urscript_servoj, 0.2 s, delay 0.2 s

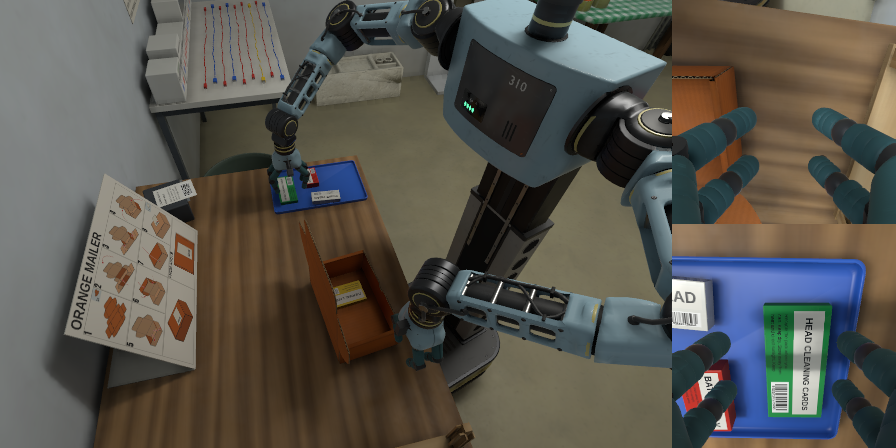R joints 43 73 -80 90 75 -55 36, 385 -425 62, -1 1 -100, 97 -26 -1, 67, tips 19 -41 131, 19 41 131, -19 42 131, -19 -41 131. L joints 83 56 -110 115 75 -69 -38, 400 216 171, 0 0 -100, 17 99 0, 35, tips 19 25 131, 19 -25 131, -19 -25 131, -19 25 131. Torso joints 853. Base. Camera 680 408 897, -31 -57 -76, -88 48 0
servoj([0.7455, 1.2687, -1.4014, 1.5753, 1.3052, -0.9599, 0.6281]) # right
rq_move(103) # right
set_thumb([0.019, -0.041, 0.131]) # right
set_index([0.019, 0.041, 0.131]) # right
set_middle([-0.019, 0.042, 0.131]) # right
set_ring([-0.019, -0.041, 0.131]) # right
servoj([1.4443, 0.9860, -1.9136, 2.0001, 1.3042, -1.1996, -0.6607]) # left
rq_move(176) # left
set_thumb([0.019, 0.025, 0.131]) # left
set_index([0.019, -0.025, 0.131]) # left
set_middle([-0.019, -0.025, 0.131]) # left
set_ring([-0.019, 0.025, 0.131]) # left
set_torso([0.853])
set_base([0.000, 0.000, 0.0000])

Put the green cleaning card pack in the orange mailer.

servoj([0.7242, 1.2561, -1.3963, 1.4725, 1.3482, -0.9197, 0.5323]) # right
rq_move(102) # right
set_thumb([0.019, -0.042, 0.131]) # right
set_ring([-0.019, -0.043, 0.131]) # right
rq_move(175) # left
set_thumb([0.019, 0.025, 0.132]) # left
set_index([0.019, -0.026, 0.131]) # left
set_ring([-0.019, 0.026, 0.131]) # left
set_base([0.000, 0.000, 0.0002])
